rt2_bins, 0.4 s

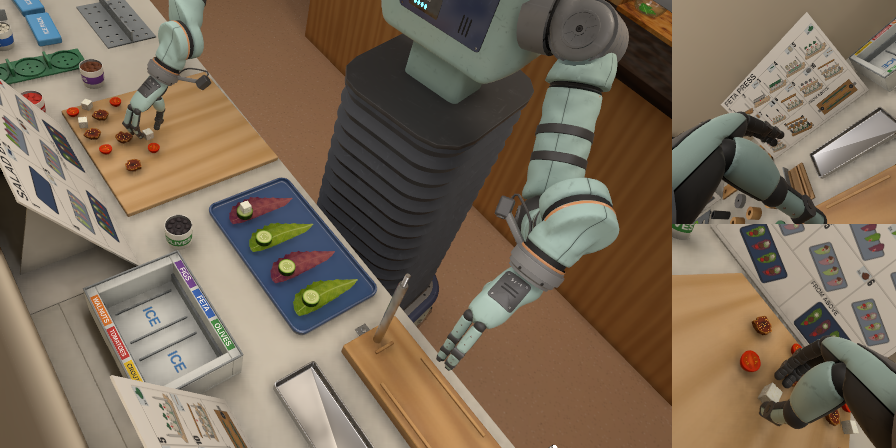R 459 -374 37, 0 1 -100, 100 -5 0, 27, tips 13 19 105, 17 59 105, 3 59 105. L 506 401 286, 0 0 -100, -100 0 0, 81, tips 13 10 103, 18 -89 104, 3 -90 105. Base. Camera 963 445 908, -55 -34 -76, -68 71 17

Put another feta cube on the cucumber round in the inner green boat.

0 128 128 122 127 128 128 172 128 129 128 128 127 128 128 127 128 128 128 128 128 128 128 0 128 128 128 128 128 128 128 128 128 128 128 128
